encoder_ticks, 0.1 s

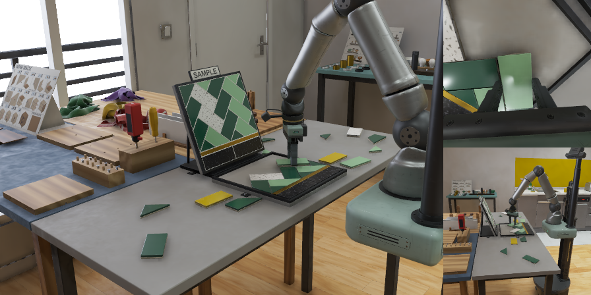R joints -5 24 -13 124 10 33 -59, 451 -44 40, 0 0 -100, 69 -72 0, 50. Torso joints 523. Base. Camera -406 1235 581, 64 -70 -31, -74 -67 -3
1989,2322,1899,3456,2156,2424,1381,50,523,0,0,2048

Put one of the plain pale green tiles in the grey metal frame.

1993,2325,1902,3465,2159,2411,1376,40,523,0,0,2048
